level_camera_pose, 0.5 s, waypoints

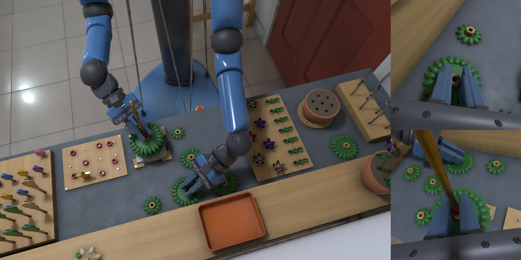R -169 773 363, 57 60 -56, -70 0 -71, 17. L -42 859 213, -67 60 -43, -54 0 84, 18. Base. Camera 883, -2 90 44, 100 2 0
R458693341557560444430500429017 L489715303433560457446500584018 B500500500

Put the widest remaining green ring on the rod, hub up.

R458693341557560444430500429028 L489715303433560457446500584000
